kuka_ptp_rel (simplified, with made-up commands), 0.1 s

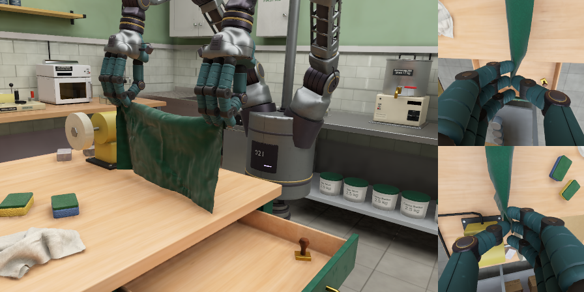R joints -12 34 -7 78 -19 59 12, 834 -196 1163, 21 1 -98, 98 1 21, 0, tips 0 -16 232, 37 2 233, 0 12 237, -37 2 233. L joints -6 33 -5 77 -20 59 7, 837 260 1158, 21 0 -98, -98 2 -21, 0, tips 0 15 231, 37 -5 233, 0 -13 234, -37 -1 233. Torso joints 101. Camera 1577 843 1308, -76 -60 -24, -63 78 4

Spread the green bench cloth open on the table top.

R: PTP_REL {A1 0.23, A2 1.82, A3 0.16, A4 -4.07, A5 0.23, A6 1.01, A7 -0.52}
R: GRIP(0.3)
L: PTP_REL {A1 0.08, A2 1.63, A3 0.10, A4 -3.70, A5 0.27, A6 0.87, A7 -0.18}
